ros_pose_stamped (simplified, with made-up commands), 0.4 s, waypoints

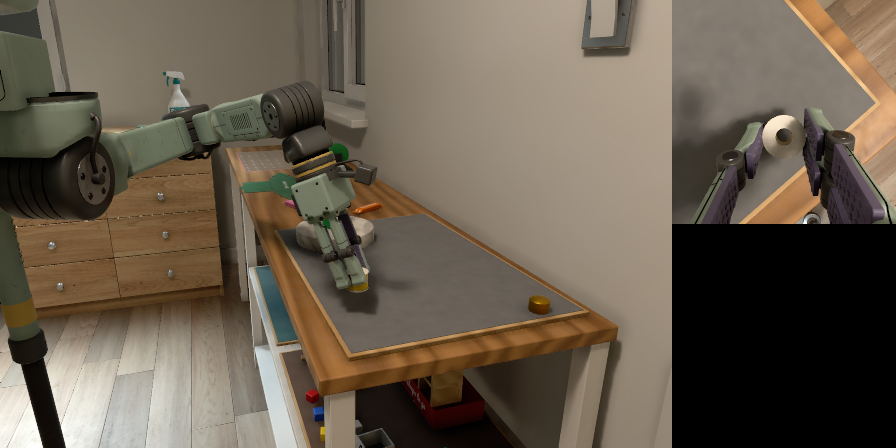R 611 -84 79, 28 -25 -93, -67 -75 0, 33. Base. Camera 382 -722 369, 29 91 -31, 95 -31 -2
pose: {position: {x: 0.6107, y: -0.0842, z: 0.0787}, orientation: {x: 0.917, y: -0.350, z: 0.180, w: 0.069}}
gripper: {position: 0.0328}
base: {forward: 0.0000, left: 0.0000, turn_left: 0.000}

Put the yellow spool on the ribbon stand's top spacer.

pose: {position: {x: 0.6392, y: 0.0520, z: 0.1620}, orientation: {x: 0.971, y: -0.144, z: 0.189, w: 0.029}}
gripper: {position: 0.0304}
